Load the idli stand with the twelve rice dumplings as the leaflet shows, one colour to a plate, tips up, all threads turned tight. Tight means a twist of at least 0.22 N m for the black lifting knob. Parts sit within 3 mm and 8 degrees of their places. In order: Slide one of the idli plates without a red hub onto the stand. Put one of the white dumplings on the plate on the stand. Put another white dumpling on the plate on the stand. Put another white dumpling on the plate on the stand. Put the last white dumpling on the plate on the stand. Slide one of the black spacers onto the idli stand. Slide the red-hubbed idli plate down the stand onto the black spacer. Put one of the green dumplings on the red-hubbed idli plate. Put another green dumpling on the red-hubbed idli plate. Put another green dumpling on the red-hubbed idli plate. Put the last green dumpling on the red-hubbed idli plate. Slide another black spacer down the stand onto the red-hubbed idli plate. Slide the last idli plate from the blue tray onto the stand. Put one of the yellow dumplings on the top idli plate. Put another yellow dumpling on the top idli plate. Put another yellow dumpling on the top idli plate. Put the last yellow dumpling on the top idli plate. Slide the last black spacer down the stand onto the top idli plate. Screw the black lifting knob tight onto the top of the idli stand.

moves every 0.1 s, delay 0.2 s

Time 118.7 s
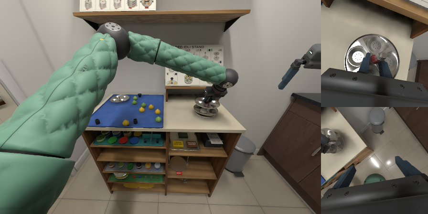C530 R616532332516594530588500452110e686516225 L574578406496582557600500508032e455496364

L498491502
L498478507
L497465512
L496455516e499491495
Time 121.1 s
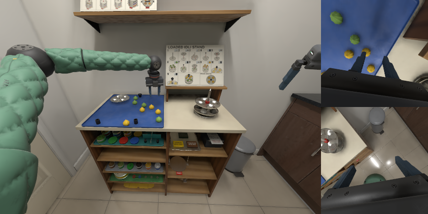C530 R617532331516594530588500452110e687517224 L481578425498600508598500521047e376513355

L463517501494498499500e482518495
L480519500497499499500e493513500
L494515500499500500500
L498507500
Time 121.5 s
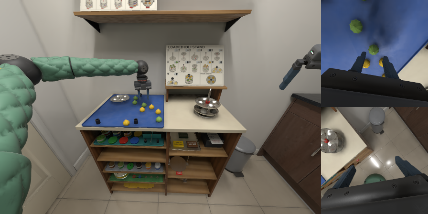C530 R617531331516594530588500452110e687517224 L469587425501600500597499523047e366520351

hold
hold
hold
hold
L500499499
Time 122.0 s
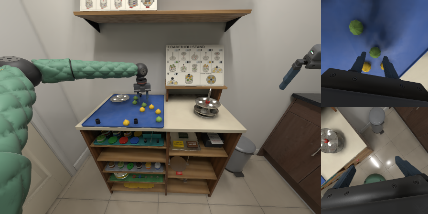C530 R617531331516594530588500452110e687517224 L468588425500600500597500523047e366521351

hold
L500499499
hold
hold
L499505500500497500500
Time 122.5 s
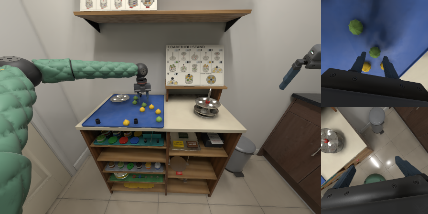C530 R617531331516594530588500452110e687517224 L469588425500600500597500523047e366521351

L500511500500494500500
L500514500500492500500
L500514500500492500500
L499512499500493499500
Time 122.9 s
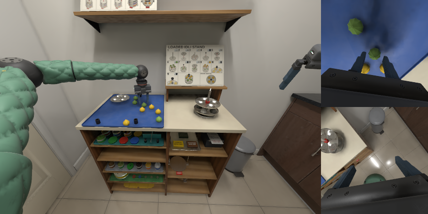C530 R617531331516594530588500452110e687517224 L469592426500600500595500530047e366522352

L499508499500495499500
L499504499500497500500
hold
hold
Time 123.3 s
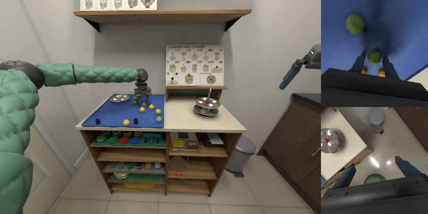C530 R617531331516594530588500452110e687517224 L469596426500600500593500538047e366524353

L499498500501500500497
hold
hold
L500499499500500500497
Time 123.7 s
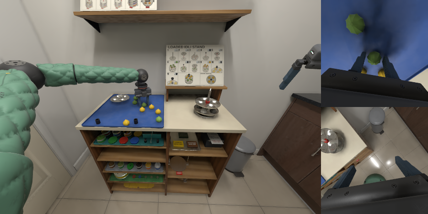C530 R617531331516594530588500452110e687517224 L469596426500600500592500538043e366524353

hold
L499499499500500500497
hold
L499499499500500500497
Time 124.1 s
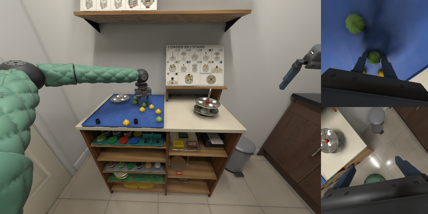C530 R617531331516594530588500452110e687517224 L469596426500600500592500538037e366524353

hold
hold
hold
L500498499500500500497
L500498499500500499496
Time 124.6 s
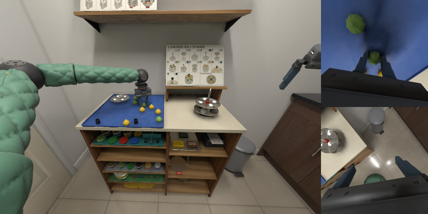C530 R617531331516594530588500452110e687517224 L469596426500600500592500538035e366524353

L499499499
L498499499500500500500e505498503
hold
hold
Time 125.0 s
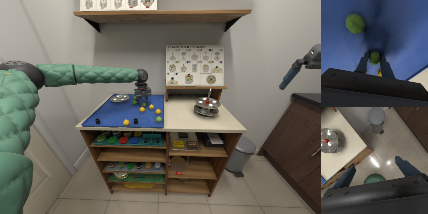C530 R617531331516594530588500452110e687517224 L469596426500600500592500538032e366524352

L500485499
L504471498
L518465494500501500500
L533469489500502500500e525484511
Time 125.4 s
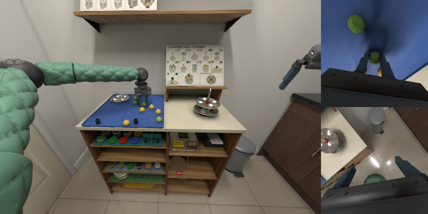C530 R617532331516594530588500452110e687517224 L470589425500600500593500538032e367522352

L544478486500503500500e533484515
L549487484500503500500e536489517
L551491484500503500500e539492518
L551491484500503500500e540492517
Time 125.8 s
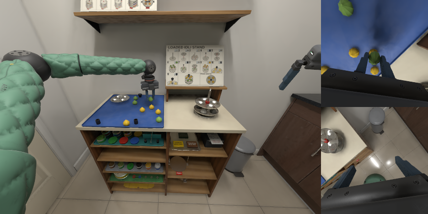C530 R617532331516594530588500452110e687517224 L487581420500600500594500534032e378515357

L549492483500502500500e541493516
L549491483500502499500e542494515
L551490483500503499500e544495515
L551491484500503500500e545495514
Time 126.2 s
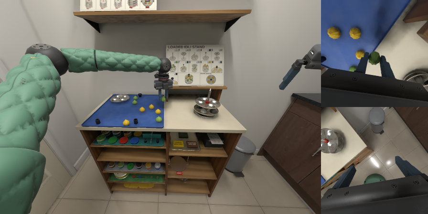C530 R617531331516594530588500452110e687517224 L510578413500600500595500531032e394510362

L550492484500503500500e547497513
L551492484500503499500e547496510
L551491483500503499500e549497509
L551491483e550497508
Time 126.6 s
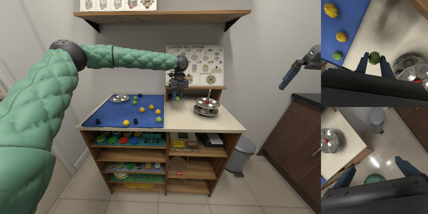C530 R617532331516594530588500452110e686517224 L532575406500600500596500526032e412506367

L549491484500502500500e549499506
L551491483500503499500e552500505
L550492484500503499500e551501503
L549493484501503500500e551503502
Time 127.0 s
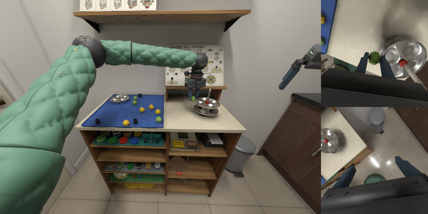C530 R616532331516594530588500452110e686517225 L555572399500600500597500523032e432504368

L542503486501503500500e546508502
L534514488e538512503
L518519494500501499500e523515505
L504517498e511513505
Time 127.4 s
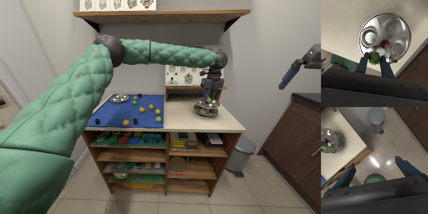C530 R616532331516594530588500452110e686517225 L574574394499600500598501519032e450505369

L498510499
hold
L499498499
hold
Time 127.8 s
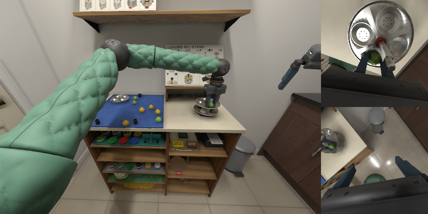C530 R616532331516594530588500452110e686517225 L575579393500600500598500519032e451507369

hold
hold
hold
L498498499
hold
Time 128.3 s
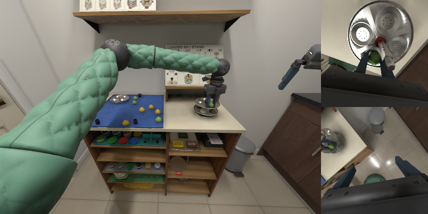C530 R616532331516594530588500452110e686517225 L575579393500600500598500519032e451507369

hold
hold
L498499500
L498500500500500500514
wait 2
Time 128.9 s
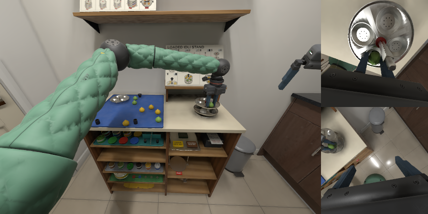C530 R616532331516594530588500452110e686517225 L575579393500600500598500519032e451507370

hold
L498496498
L496486495
L492474492
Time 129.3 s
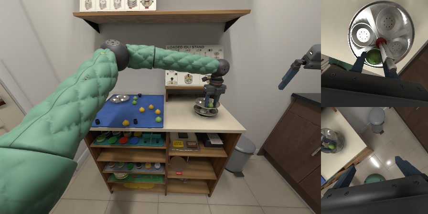C530 R616532331516594530588500452110e686517225 L575579393500600500598500518046e451507370

L481464491500499500500e487487495
L469464494499499500500e477485494
L459475503498498499500e468495498
L452492513e463506502
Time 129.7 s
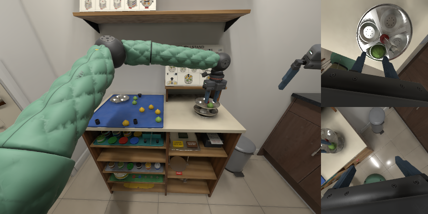C530 R616532331516594530588500452110e686517225 L569568390500600500598500519046e442500367

L449504518498498500500e462511503
L449507519497498500500e462512502
L451507518498497500500e464515502
L451506518498497500500e465514500
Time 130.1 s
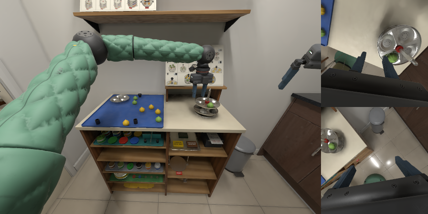C530 R616532332516594530588500452110e686517225 L549566396501600497598500522046e423502367

L451506518498498500500e466514499
L450506519498498499500e466515498
L449507519498498499500e466514496
L450507519498498500500e470514496
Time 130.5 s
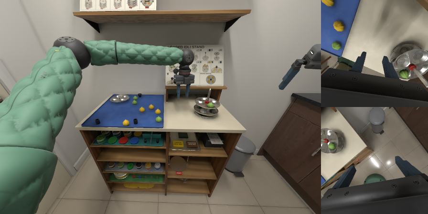C530 R616532331516594530588500452110e686517225 L528569405502600494597500526046e405507365

L451507518498498500500e472515496
L450507519498497500500e471514494
L450507519498497500500e472516494
L450507519498498500500e473515493
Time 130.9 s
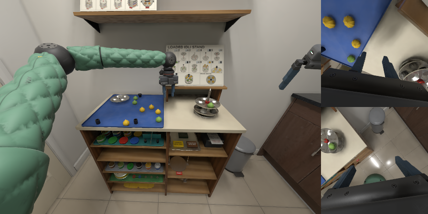C530 R617532331516594530588500452110e687517224 L507573413503600491596500529046e390512362

L450508519499498499500e475514493
L450507519499497499500e476514492
L449506519498497500500e479514493
L451506518498498500500e482513494
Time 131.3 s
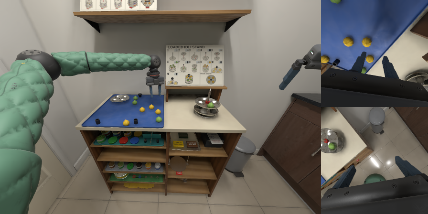C530 R617532331516594530588500452110e687517224 L486576422504599489595500533046e376518357

L451507518498498499500e482512493
L452508518499498499500e484513494
L453508518499498500500e487513495
L458509516499498500500e490513497
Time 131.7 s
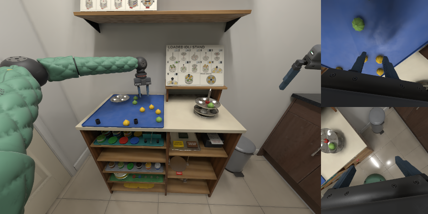C530 R617532331516594530588500452110e687517224 L465580430506599485593500536046e366523352

L474513509e496511501
L488516504499499500500e501508503
L497510500
hold
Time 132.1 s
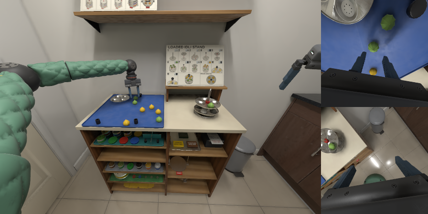C530 R617532331516594530588500452110e687517224 L450586436507598484592500538046e362527350

L500498499
hold
hold
hold
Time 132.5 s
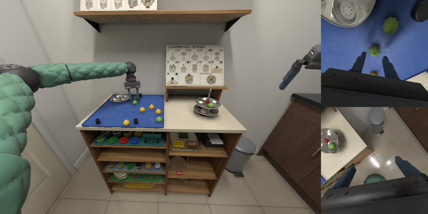C530 R617532331516594530588500452110e687517224 L450587437507598484592500538046e362527350

L501499499
hold
L501499498
hold
hold
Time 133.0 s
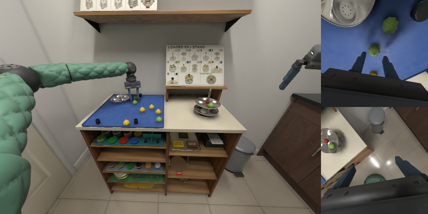C530 R617532331516594530588500452110e687517224 L450587436507598484592500538046e362527350

hold
L499501499501497500500
L498505499501493500500
L498510499500491500500
L498514499500492500500
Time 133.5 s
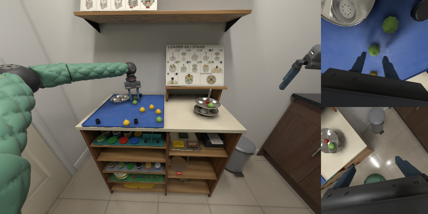C530 R617532331516594530588500452110e687517224 L450588436507599485591500541046e361528350

L499515499500495500500
L499513499
L500507499
hold
